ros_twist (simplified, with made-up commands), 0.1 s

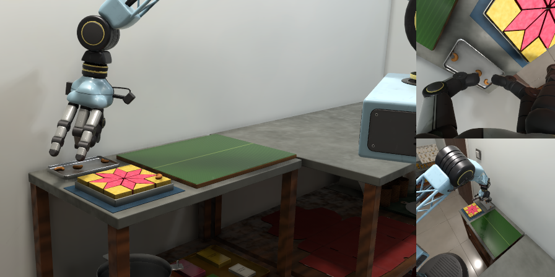R 847 -62 848, 11 8 -99, -29 96 4, 22, tips 0 -24 158, 30 124 157, 0 22 160, -30 124 157. Camera 99 906 1174, 39 -89 -24, -91 -41 2

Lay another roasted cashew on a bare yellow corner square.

twist: {linear: {x: 0.085, y: -0.007, z: -0.065}, angular: {x: 0.00, y: -0.06, z: 0.33}}
gripper: {position: 0.023}
thumb: {thumb_x: 0.000, thumb_y: 0.000, thumb_z: 0.000}
index: {index_x: 0.000, index_y: 0.000, index_z: 0.000}
middle: {middle_x: 0.000, middle_y: 0.000, middle_z: 0.000}
ring: {ring_x: 0.000, ring_y: 0.000, ring_z: 0.000}
